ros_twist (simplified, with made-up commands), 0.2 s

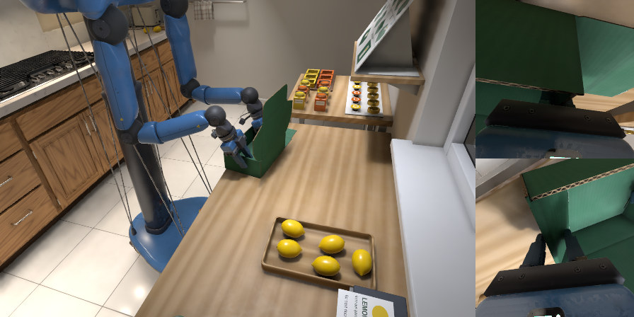R 448 -105 57, 41 16 -90, 20 94 26, 39. L 502 117 20, 44 -10 -89, 22 98 0, 7. Base. Camera 743 -1033 728, -28 78 -56, 95 29 -6

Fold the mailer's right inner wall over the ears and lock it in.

right_twist: {linear: {x: 0.021, y: -0.013, z: -0.026}, angular: {x: -0.72, y: -0.01, z: -0.05}}
right_gripper: {position: 0.036}
left_twist: {linear: {x: 0.000, y: 0.001, z: 0.004}, angular: {x: 0.00, y: -0.02, z: 0.00}}
left_gripper: {position: 0.000}
cmd_vel: {linear: {x: 0.000, y: 0.000}, angular: {z: 0.00}}
